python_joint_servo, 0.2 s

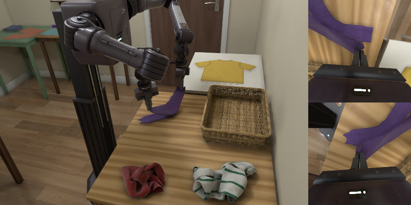R joints 74 9 -116 119 -71 -32 73, 228 0 105, 7 5 -100, 81 58 8, 3. L joints 88 61 -125 118 -53 -15 -36, 343 240 105, 1 -8 -100, -5 100 -8, 3. Torso joints 816. Base. Camera 621 -984 820, -29 79 -54, 95 30 -8
right.servo_j([1.287, 0.151, -2.016, 2.071, -1.243, -0.560, 1.273])
right.gripper.move(0.003)
left.servo_j([1.530, 1.065, -2.174, 2.066, -0.930, -0.265, -0.625])
left.gripper.move(0.003)
torso.move(0.816)
base.move(0.000, 0.000, 0.000)

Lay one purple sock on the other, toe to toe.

right.servo_j([1.217, 0.097, -2.067, 2.001, -1.195, -0.620, 1.257])
right.gripper.move(0.006)
left.servo_j([1.419, 1.102, -2.158, 2.046, -0.862, -0.324, -0.698])
left.gripper.move(0.005)
torso.move(0.815)
